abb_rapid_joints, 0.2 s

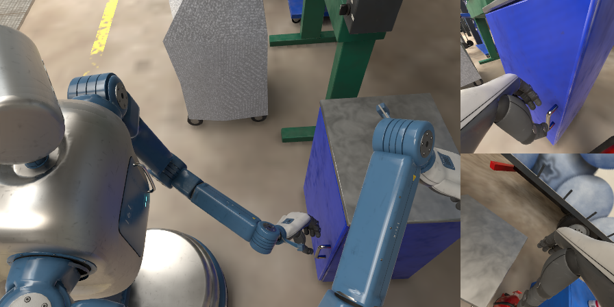R joints 75 13 -58 88 38 -99 55, 841 32 945, 0 0 -100, 100 0 0, 136, tips 21 -15 175, 30 148 177, 6 149 178, -18 150 173, -40 147 146. L joints 5 12 -39 96 -33 -77 119, 663 111 427, 47 -22 -86, -43 -90 -1, 48, tips 21 -32 176, 30 -101 178, 6 -101 178, -18 -102 173, -39 -105 155. Torso joints 207. Camera 437 -358 1711, -5 57 -82, 100 -2 -7
T_ROB_R: MoveAbsJ [75.3,13.1,-57.5,87.5,38.4,-98.6,55.1], vmax, fine, tool0;
T_ROB_R: g_MoveTo 136.3;
T_ROB_R: Set_thumb [21.2,-15.5,175.3];
T_ROB_R: Set_index [29.9,148.4,177.0];
T_ROB_R: Set_middle [5.6,149.1,178.0];
T_ROB_R: Set_ring [-17.8,149.7,172.7];
T_ROB_R: Set_little [-39.9,147.0,145.9];
T_ROB_L: MoveAbsJ [4.8,12.1,-39.3,96.1,-33.0,-76.6,119.4], vmax, fine, tool0;
T_ROB_L: g_MoveTo 47.6;
T_ROB_L: Set_thumb [21.4,-31.9,176.4];
T_ROB_L: Set_index [29.7,-100.8,177.9];
T_ROB_L: Set_middle [5.9,-101.0,177.9];
T_ROB_L: Set_ring [-17.6,-101.8,172.6];
T_ROB_L: Set_little [-39.2,-104.9,155.0];
Set_torso [206.8];

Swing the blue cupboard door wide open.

T_ROB_R: MoveAbsJ [75.3,13.1,-57.5,87.6,38.5,-98.6,55.1], vmax, fine, tool0;
T_ROB_L: MoveAbsJ [6.0,12.5,-40.4,94.9,-31.8,-77.1,120.7], vmax, fine, tool0;
T_ROB_L: g_MoveTo 47.9;
T_ROB_L: Set_thumb [21.6,-31.8,176.2];
T_ROB_L: Set_middle [5.8,-100.3,177.9];
T_ROB_L: Set_ring [-17.7,-101.5,172.6];
T_ROB_L: Set_little [-39.1,-104.3,155.0];
